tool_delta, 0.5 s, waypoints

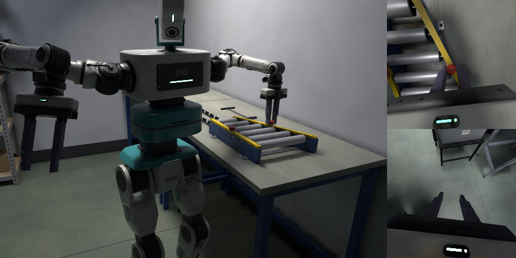R -353 306 624, -6 91 -42, -100 -7 -2, 52. L 390 425 1397, 0 100 0, 88 0 47, 29. Base. Camera 523, 0 32 95, 100 -1 0

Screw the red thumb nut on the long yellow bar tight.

R500500500 L500500500499500607489 B500500500
